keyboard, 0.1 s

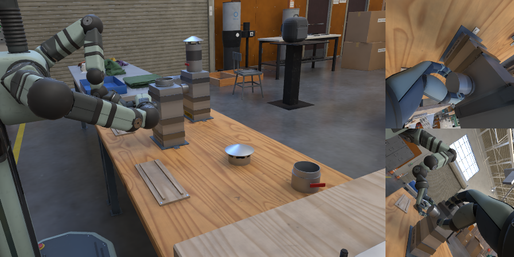R -199 297 1021, -16 62 77, -15 -78 60, 36, tips 13 15 104, 20 64 106, 6 64 105, -8 34 55. L -221 352 1231, 98 -6 21, -11 -96 24, 46, tips 13 -8 105, 20 -68 105, 5 -67 105, -9 -36 47. Base. Camera 521, -1 34 94, 100 4 0

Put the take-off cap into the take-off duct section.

L> d1 f1 w2 x15
